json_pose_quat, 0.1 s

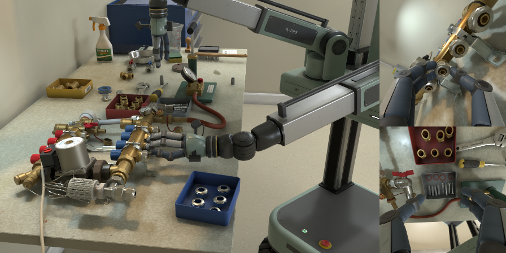R 605 -439 952, -1 0 -100, -71 -71 0, 70, tips 0 -44 144, 12 43 145, -12 43 145. L 849 -116 827, 73 -68 -7, -40 -34 -85, 23, tips 0 21 145, 12 -19 146, -12 -19 146. Camera 1353 737 1361, -54 -73 -43, -80 60 -1
{"right": {"position": [0.605, -0.439, 0.952], "rotation": [0.001, 0.924, -0.383, -0.005], "gripper": 0.070, "thumb": [0.000, -0.044, 0.144], "index": [0.012, 0.043, 0.145], "middle": [-0.012, 0.043, 0.145]}, "left": {"position": [0.849, -0.116, 0.827], "rotation": [0.092, -0.463, 0.567, -0.675], "gripper": 0.023, "thumb": [0.000, 0.021, 0.145], "index": [0.012, -0.019, 0.146], "middle": [-0.012, -0.019, 0.146]}}

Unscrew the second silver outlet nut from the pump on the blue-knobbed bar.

{"right": {"position": [0.605, -0.439, 0.953], "middle": [-0.012, 0.042, 0.145]}, "left": {"position": [0.849, -0.115, 0.828], "rotation": [0.033, -0.510, 0.524, -0.681], "gripper": 0.008, "thumb": [0.000, 0.009, 0.141], "index": [0.012, -0.012, 0.144], "middle": [-0.012, -0.010, 0.144]}}
